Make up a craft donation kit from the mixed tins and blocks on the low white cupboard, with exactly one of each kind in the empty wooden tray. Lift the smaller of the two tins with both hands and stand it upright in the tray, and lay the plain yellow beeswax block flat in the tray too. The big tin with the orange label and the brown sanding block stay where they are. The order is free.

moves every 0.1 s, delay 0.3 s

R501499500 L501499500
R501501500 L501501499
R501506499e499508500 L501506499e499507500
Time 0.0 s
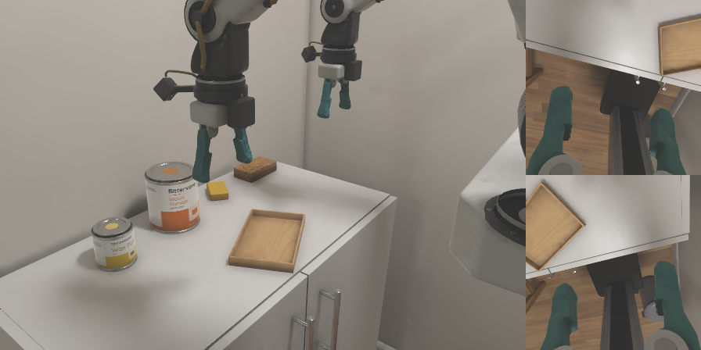C524 R537562468500600500562500579072e596472432 L486561389500600500562500578072e546468358

R501513499e500515500 L501513499e500515500
R501519500e500521500 L501519500e500521501
R501524500e498523501 L501524500e498523501
R501526500e498523501 L501525500e497523501
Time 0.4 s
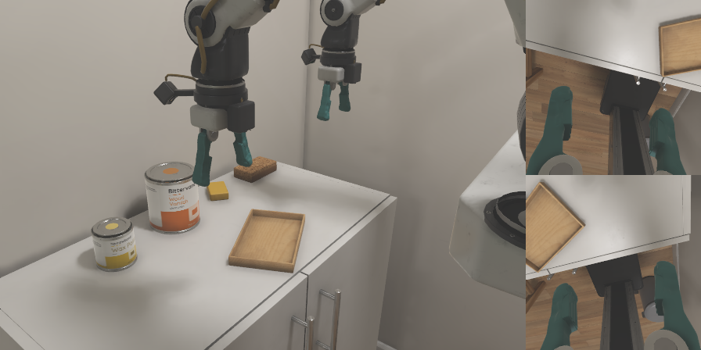C524 R536565468500600500562500579072e595473432 L487563389500600500562500578072e546469358

R501523499e499522501 L501522500e499522501
R502521499e500521501 L501521499e499521501
R502519500e500521500 L502520499e500521500
R501520500e499522500 L501520500e499522500
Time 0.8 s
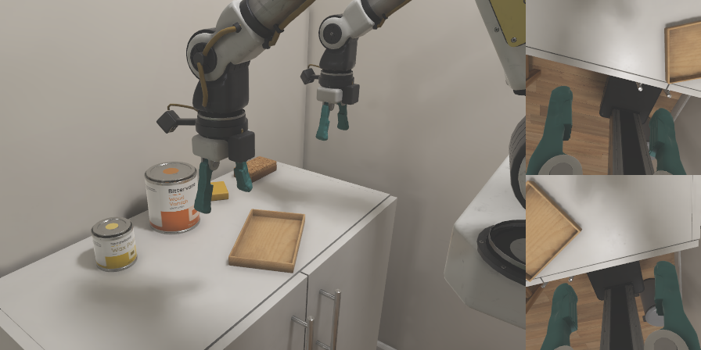C524 R536575468500600500562500579072e595483432 L486574389500600500562500578072e545479358

R500520499e499522500 L501520500e499522500
R501520500e499521501 L501520500e499521501
R501519500e500521501 L501519499e500520501
R501519500e500521500 L501518499e500521500
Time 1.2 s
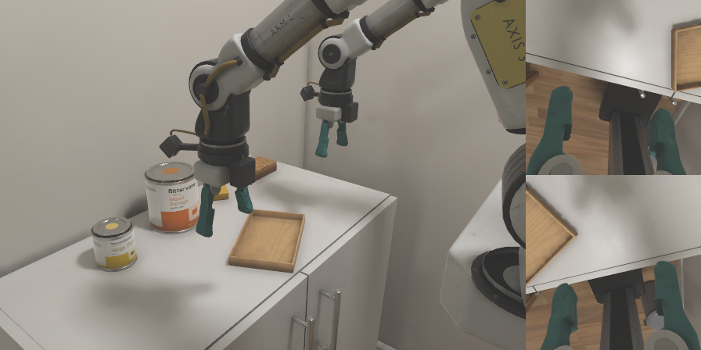C524 R537584468500600500562500579072e595492432 L487583389500600500562500578072e545488358

R501519499e500522500 L501519500e500522500
R501517499e501521499 L501518500e501521500
R501512500e502518499 L501512500e502518499
R501505500 L501505500
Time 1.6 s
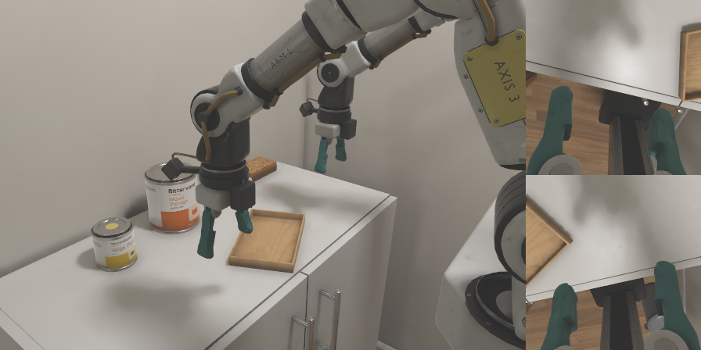C524 R537593468500600500562500579072e595501432 L487592389500600500562500578072e546496358

hold
hold
hold
hold
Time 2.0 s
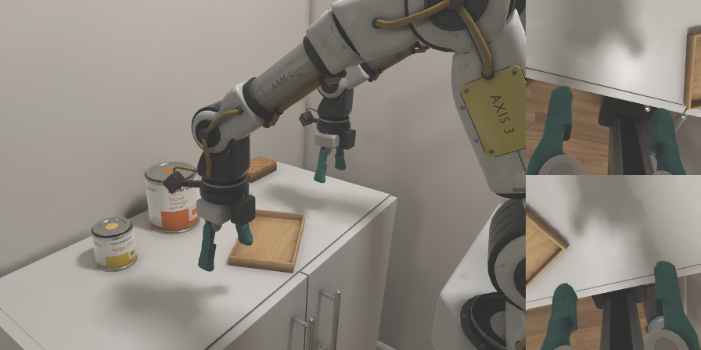C524 R537597468500600500562500579072e596507432 L487596389500600500562500578072e546503358

R488500504503499505495
R473500510506497509487
R459500516509496514500
R449501520511496517478
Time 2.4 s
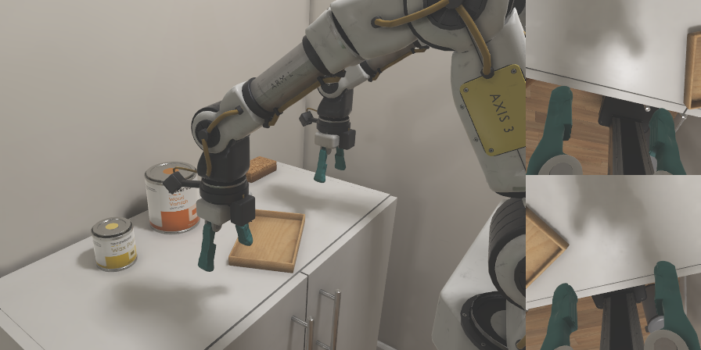C524 R536597468500600500562500579072e596507432 L487596389500600500562500578072e546503358

R442502522513495519500
R441503523513494520490
R440505523514494522500
R441508523515494523492
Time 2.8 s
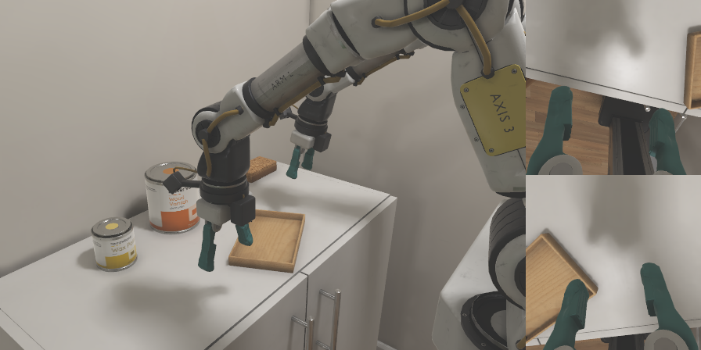C524 R517598475479597512557502582050e591511434 L487596389500600500562500578072e546503358

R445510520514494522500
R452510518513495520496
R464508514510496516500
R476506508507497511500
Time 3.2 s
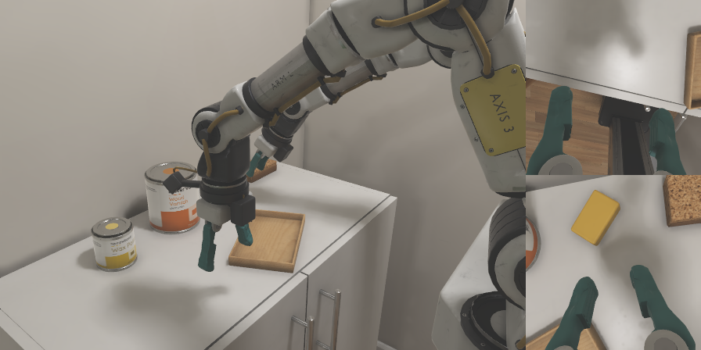C524 R492602484451583527549501587032e581522438 L487596389500600500562500578072e546503358

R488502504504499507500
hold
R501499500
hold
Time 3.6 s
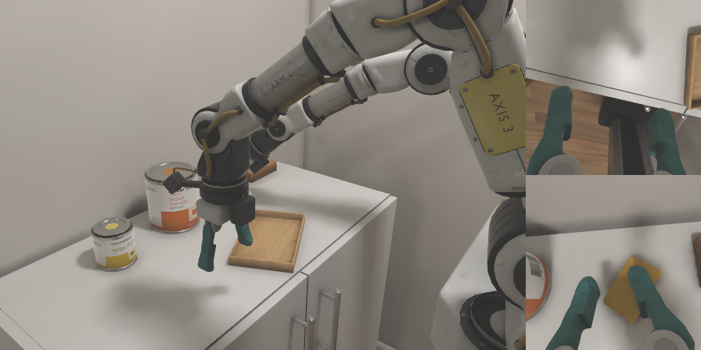C524 R477606489435568533545500589028e574533441 L486596389500600500562500578072e546503358

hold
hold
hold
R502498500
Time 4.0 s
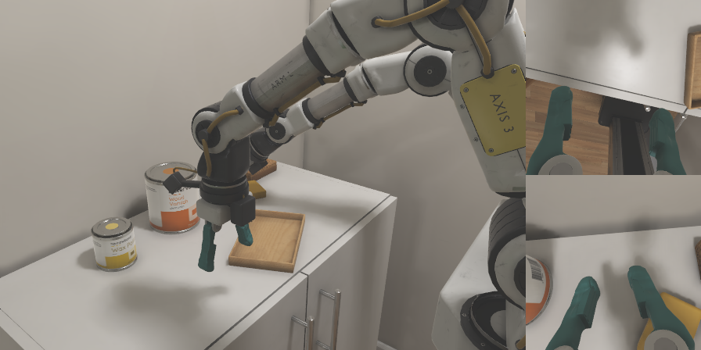C524 R477605489433567533545500589028e574534441 L487596389500600500562500578072e546503358

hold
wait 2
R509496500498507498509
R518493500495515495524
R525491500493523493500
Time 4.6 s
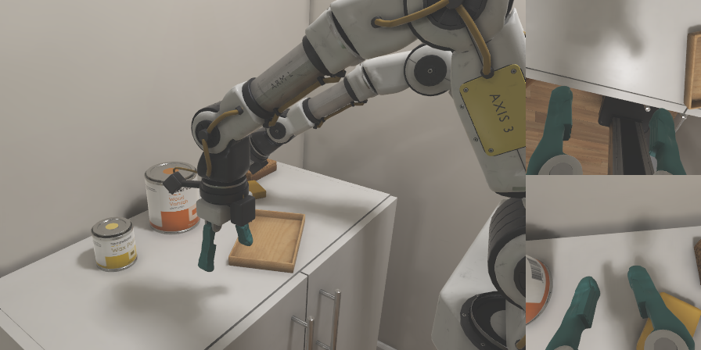C524 R477605490433567533545500589028e574534441 L487596389500600500562500578072e546503358

R529493501492528492533
R528498501492530492500
R524504501493529492507 L501499500
R519507500494524493500
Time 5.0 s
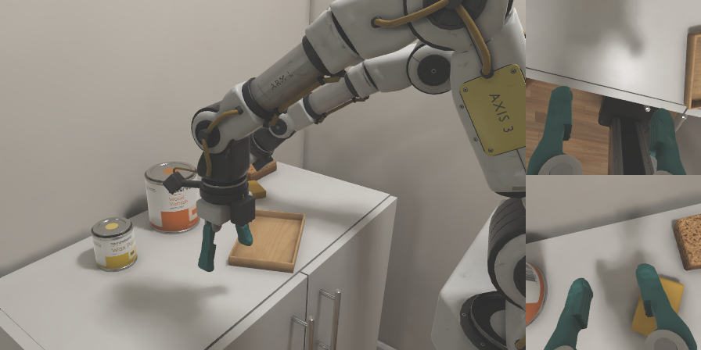C524 R485603490448574542565503576058e572530429 L487596389500600500562500578072e546503358

R514508500496517495500
R508505500498509497500
hold
R501499499500501500500
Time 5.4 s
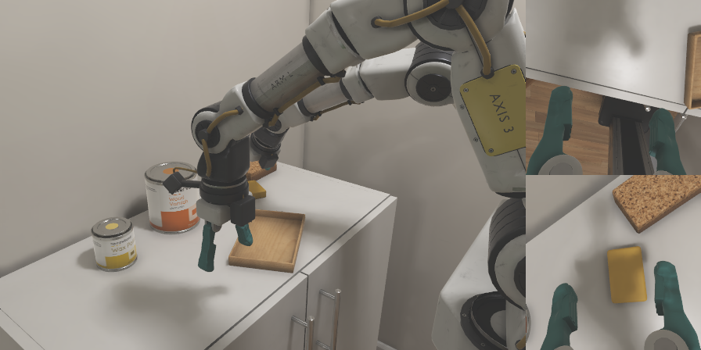C524 R493605490471582549587501549072e569533424 L486596389500600500562500578072e546503358

R501499500
hold
hold
hold
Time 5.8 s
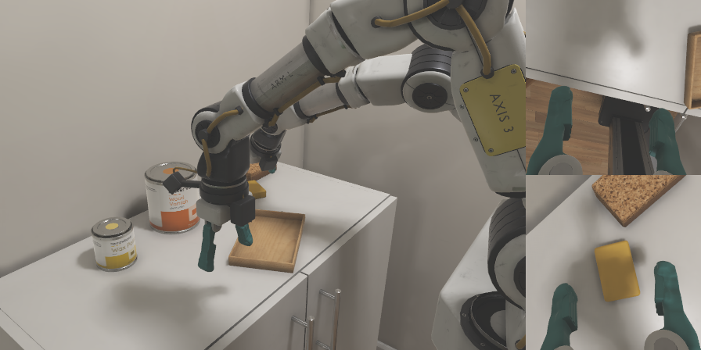C524 R495606490477584550591500542072e568535423 L487596389500600500562500578072e546503358

R499511505
R497522510500500500490
R497525511
R498522509
R499515504
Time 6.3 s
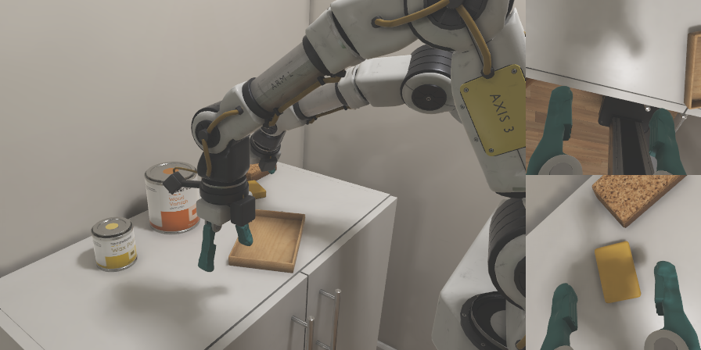C524 R494608491477584550591500542072e567537424 L487596389500600500562500578072e546503358

R501507501
hold
hold
hold
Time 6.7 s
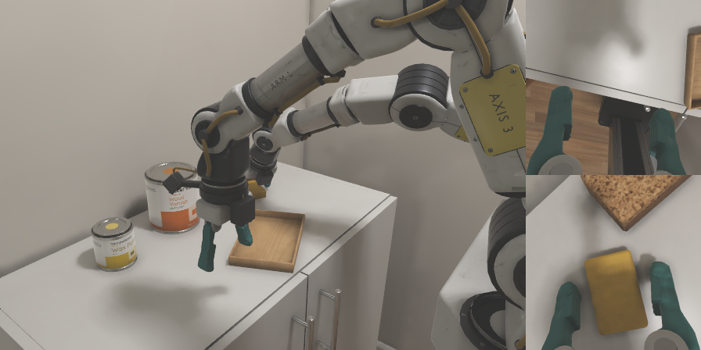C524 R493617495477584550591500542062e565545428 L486596389500600500562500578072e546503358

R501499500500500500471
hold
hold
hold
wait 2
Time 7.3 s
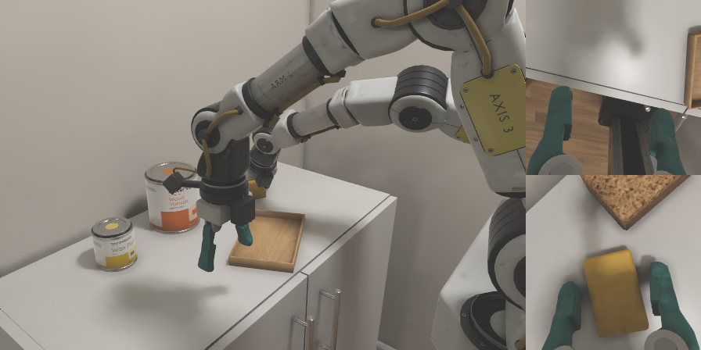C524 R493618495477584550591500542062e565545428 L486596389500600500562500578072e546503358

hold
hold
hold
hold
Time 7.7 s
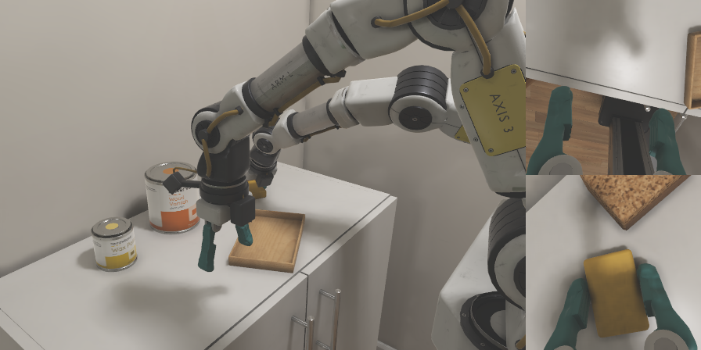C524 R493618495477584550591500542044e565545428 L486596389500600500562500578072e546503358

R501487499500497500500
R501475498500494500500
R502470492500487500500
R504472483500481500500
R508481467499478500500
R511492454499477500500
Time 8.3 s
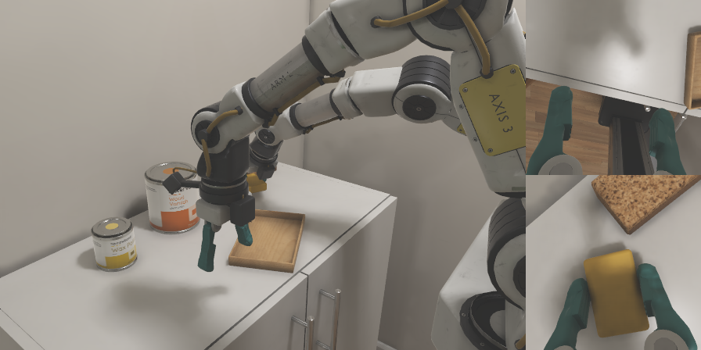C524 R493612494474584548588500548044e566541427 L486596389500600500562500578072e546503358

R511498448500477500500
R511499446500476500500
R512499447499476499500
R513500448499477499500
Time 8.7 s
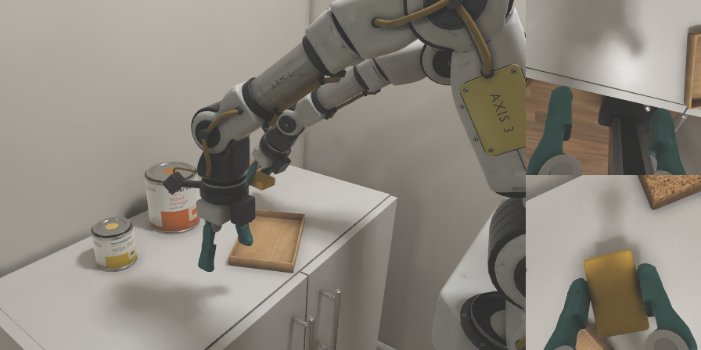C524 R497605476458583536565500576044e577521424 L487596389500600500562500578072e546503358

R512503452499479500500
R510505459499481500500
R506507474499485499500
R503508487499489500500
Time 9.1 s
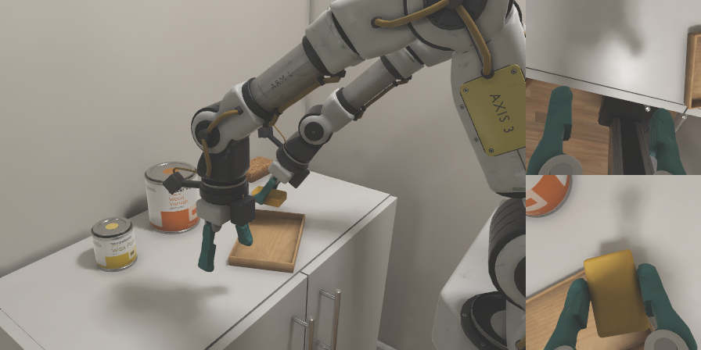C524 R501606457450584522539499592044e584514423 L487596389500600500562500578072e546503358

R502506496500494500500
R501501499500498500500
hold
R501499500
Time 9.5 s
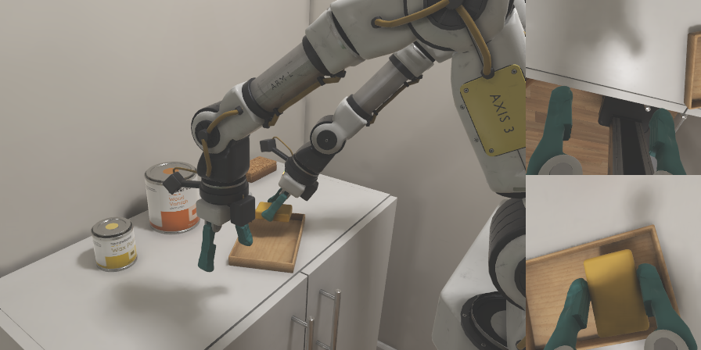C524 R504609448447584511520500598044e587512428 L486596389500600500562500578072e546503358

R501501501
R501507501
R501514500
R502516500
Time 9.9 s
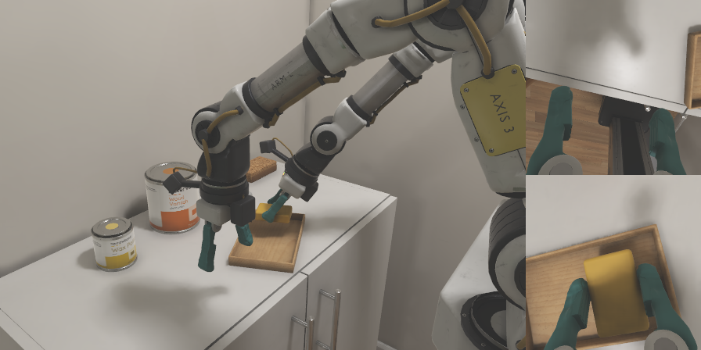C524 R503609447447584511520500598044e587512428 L487596389500600500562500578072e546503358

R502514500
R501509500
R501505499500500500512
hold
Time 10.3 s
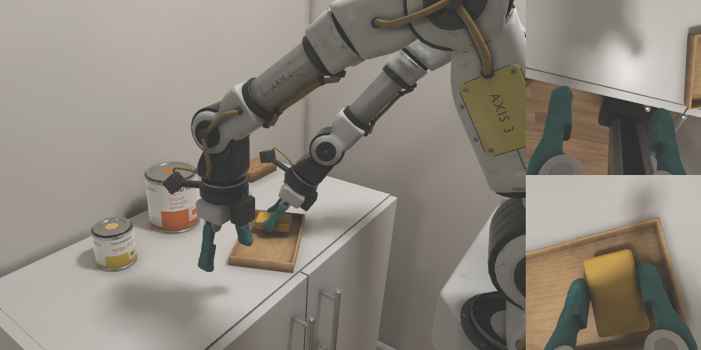C524 R504615448447584511520500598044e585514429 L486596389500600500562500578072e546503358

hold
R501500500
hold
hold
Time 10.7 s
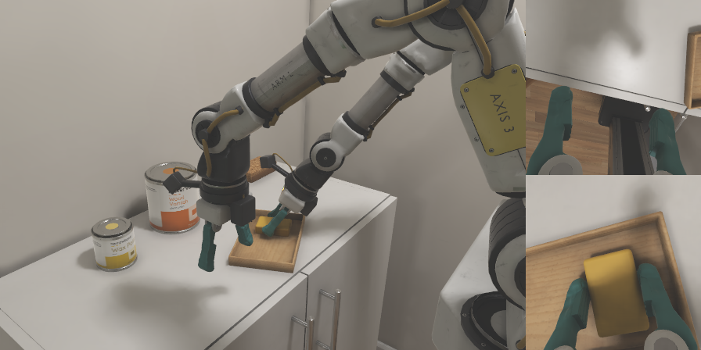C524 R504617447447584511520500598056e583516430 L487596389500600500562500578072e546503358

hold
R501489500 L492495500501506505496
R501479500501499501496 L482491501503513511489
R501471500507495502500 L475488502504519516500
R499467500514491503490 L470485503505523519485
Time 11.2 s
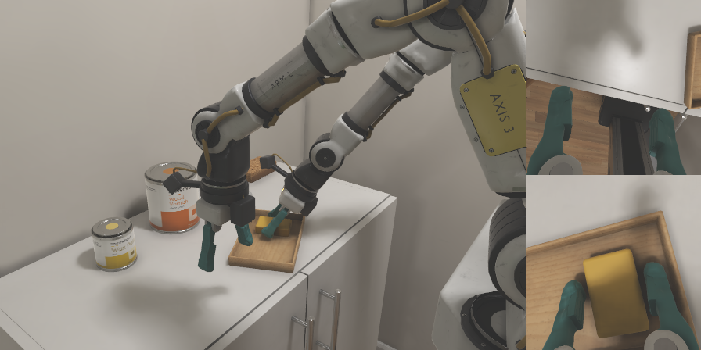C524 R504617448447584511520500598056e583516430 L487596389500600500562500578072e546503358

R492467498518488503500 L466483503506525521500
R484471496520487504487 L465483504506525522493
R473475494520486504500 L466484504505525522500
R466478492520486504495 L467484504505525521494
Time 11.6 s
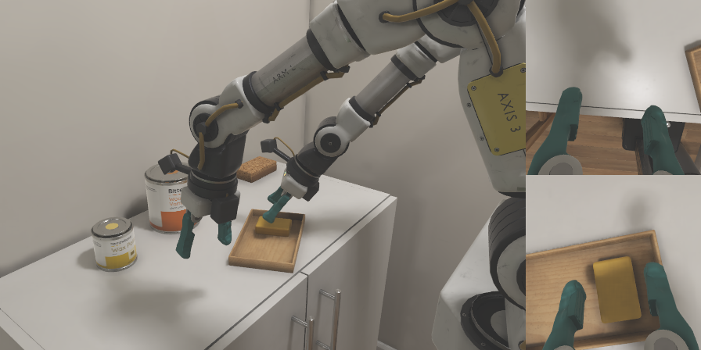C524 R503605448443580517511487599047e589509422 L474591390478597510581513557055e548502354

R464481492521487504500 L467485505506525521500
R463481490521487505494 L466485506506525522493
R463481489521486505500 L466486507506525522500
R463481490521486505495 L468487508506525522493
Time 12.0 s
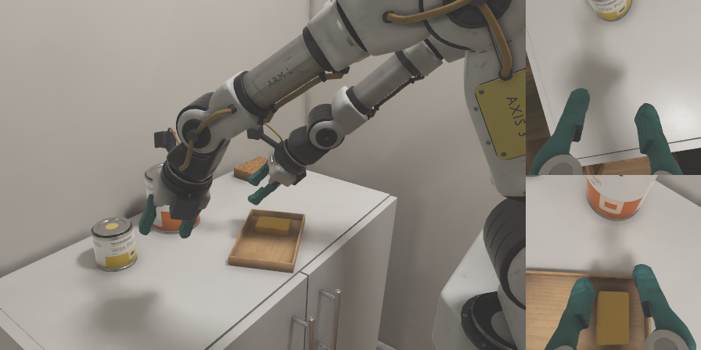C524 R491595445434570526493460591036e585512410 L459585392457585529589536526042e544503349

R463482490521486505500 L468488509507525522500
R464482490521486505494 L467488509507525522494
R464482490521486505500 L467488510507525522500
R464482490521486505496 L468490511507525522494
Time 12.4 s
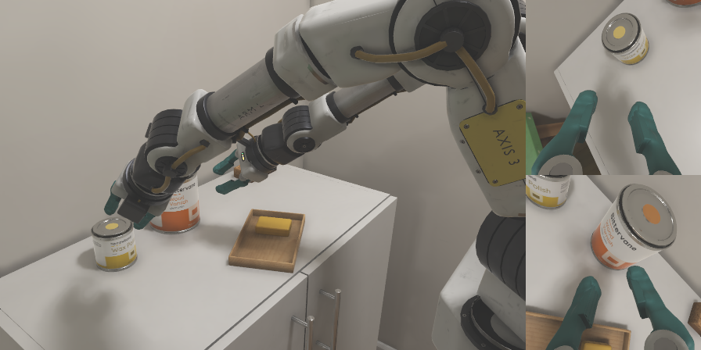C524 R477588441425559531481436575025e580518403 L447581394449570549581559501028e536508338

R467483490519487505500 L469493511507525521500
R471485491517488504500 L471496510506523520497
R479489493513491503500 L479498508505518516500
R486492496509494503500 L486498506504512511500
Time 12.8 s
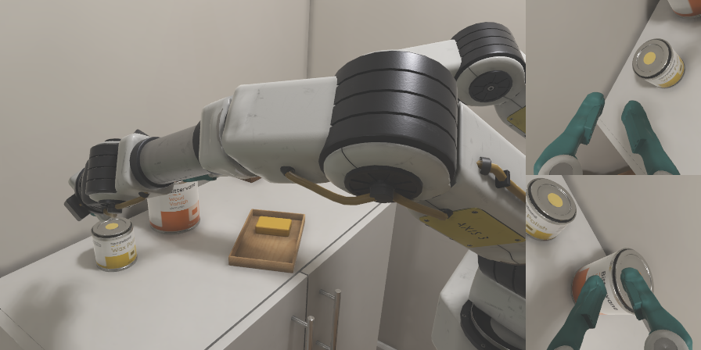C524 R461581437416544530473416548015e574527399 L433577399453550573556581481016e521527322

R494495498 L494498503503506506500
R499497499502499501500
hold
L501498500500500500500
